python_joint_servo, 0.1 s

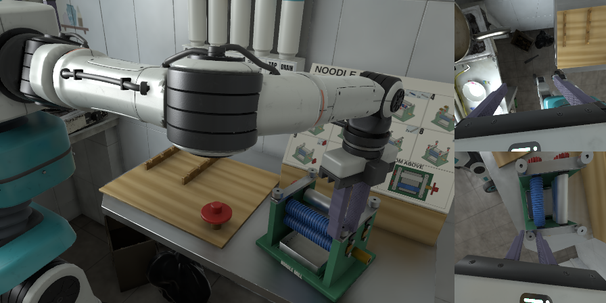R joints 67 105 -77 85 -84 81 -76, 269 -665 170, 0 0 -100, 84 -55 0, 32. L joints 132 55 -95 116 -54 105 -115, 331 230 406, 0 0 -100, 0 -100 0, 128. Torso joints 401. Base. Camera -250 -695 578, 77 42 -47, 49 -87 2
right.servo_j([1.170, 1.829, -1.348, 1.485, -1.459, 1.414, -1.332])
right.gripper.move(0.032)
left.servo_j([2.312, 0.957, -1.663, 2.027, -0.950, 1.835, -2.005])
left.gripper.move(0.128)
torso.move(0.401)
base.move(0.000, 0.000, 0.000)

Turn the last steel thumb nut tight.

right.servo_j([1.168, 1.829, -1.347, 1.484, -1.459, 1.415, -1.335])
right.gripper.move(0.017)
